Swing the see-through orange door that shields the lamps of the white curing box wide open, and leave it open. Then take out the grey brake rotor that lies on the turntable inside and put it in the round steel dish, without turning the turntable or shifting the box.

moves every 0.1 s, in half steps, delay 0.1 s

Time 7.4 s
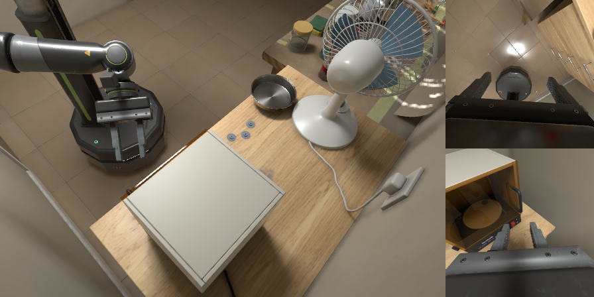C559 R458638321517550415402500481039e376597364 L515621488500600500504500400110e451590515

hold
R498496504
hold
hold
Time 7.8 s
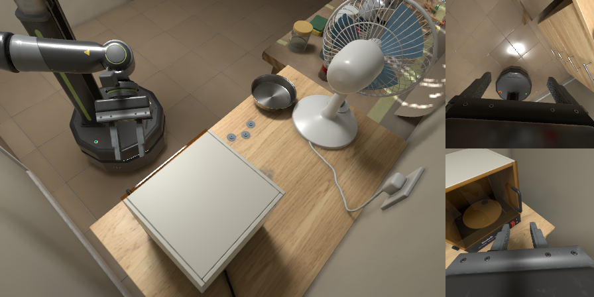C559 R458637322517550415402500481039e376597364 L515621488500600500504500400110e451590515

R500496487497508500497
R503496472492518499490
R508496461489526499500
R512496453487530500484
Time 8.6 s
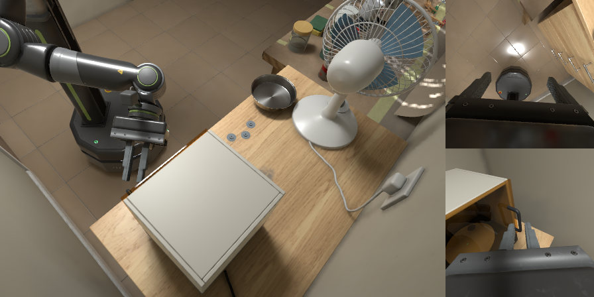C559 R461637305488538408401500513019e396603368 L515621488500600500504500400110e451590515

R493506465497506500500
R493508475
R495504486
R492500503500502500497
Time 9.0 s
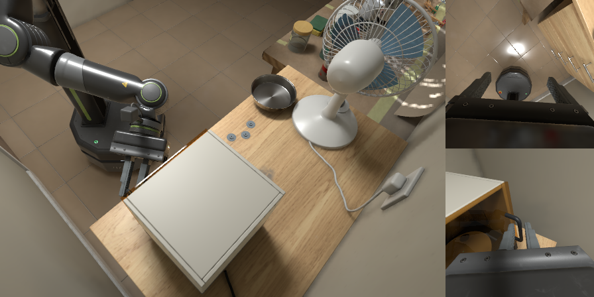C559 R460639299485537408401500516019e399602368 L515621488500600500504500400110e451590515

R469508532500512500497
R447518556500522500500
R452514562500518500500
R474504551500508500489
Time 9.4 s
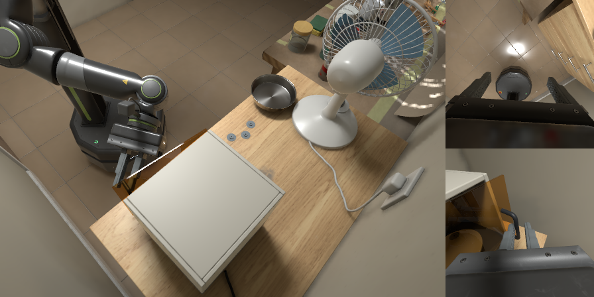C559 R453642308476537410404500526016e395606371 L515621488500600500504500400110e451590515

R489498529
hold
hold
hold
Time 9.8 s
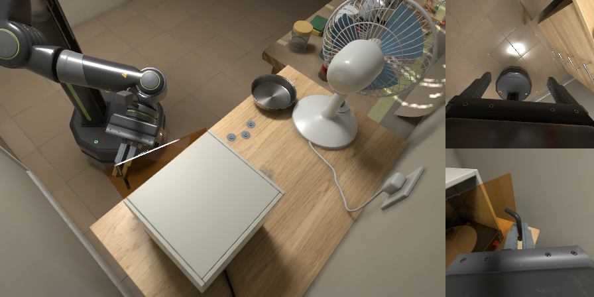C559 R452642312474537411404500528008e395607372 L515621488500600500504500400110e451590515

hold
hold
R491500527503496498500
R485500552508490497500
R484500571510486497500
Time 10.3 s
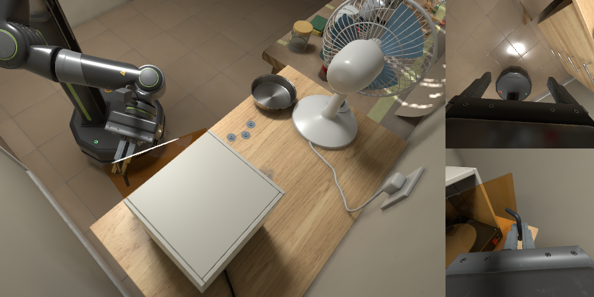C559 R450642317478540411403500524008e390608372 L515621488500600500504500400110e451590515

R486500579510484497500
R494500586510484497500
R501500586510484497500
R509500587513484497500
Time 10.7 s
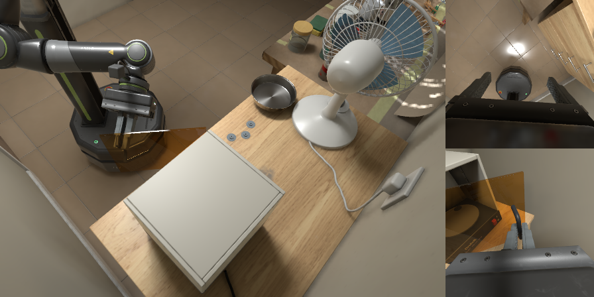C559 R450642335489547413401500512008e382612378 L515621488500600500504500400110e451590515

R516500586513484497500
R525500584512484499500
R534500583513484500505
R543500581514482502500
